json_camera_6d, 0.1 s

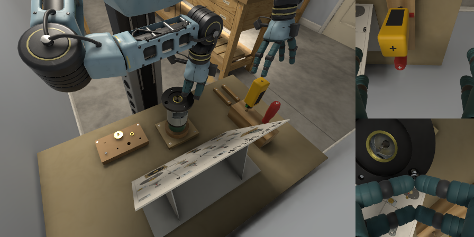R 55 -82 585, -2 60 80, 34 -75 57, 0, tips 19 -8 109, 19 8 109, -19 6 108, -19 -6 108. L 310 -173 572, 14 79 60, 86 -40 32, 112, tips 19 66 131, 19 -66 131, -19 -66 131, -19 66 131. Base. Camera 1442, 2 -60 -80
{"right": {"position": [0.055, -0.082, 0.585], "rotation": [-0.940, -0.285, 0.189, 0.341, -0.748, 0.570], "gripper": 0.000, "thumb": [0.019, -0.008, 0.109], "index": [0.019, 0.008, 0.109], "middle": [-0.019, 0.006, 0.108], "ring": [-0.019, -0.006, 0.108]}, "left": {"position": [0.310, -0.173, 0.572], "rotation": [-0.495, -0.471, 0.730, 0.857, -0.400, 0.324], "gripper": 0.112, "thumb": [0.019, 0.066, 0.131], "index": [0.019, -0.066, 0.131], "middle": [-0.019, -0.066, 0.131], "ring": [-0.019, 0.066, 0.131]}, "base": [0.000, 0.000, 0.000]}

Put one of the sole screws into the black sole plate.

{"right": {"position": [0.056, -0.081, 0.586], "rotation": [-0.940, -0.286, 0.189, 0.342, -0.748, 0.569], "gripper": 0.000, "thumb": [0.019, -0.004, 0.107], "index": [0.019, 0.002, 0.106], "middle": [-0.019, 0.003, 0.105], "ring": [-0.019, -0.003, 0.106]}, "left": {"position": [0.310, -0.174, 0.573], "rotation": [-0.495, -0.471, 0.730, 0.858, -0.400, 0.324], "gripper": 0.112, "thumb": [0.019, 0.066, 0.131], "index": [0.019, -0.066, 0.131], "middle": [-0.019, -0.066, 0.131], "ring": [-0.019, 0.066, 0.131]}, "base": [0.000, 0.000, 0.000]}
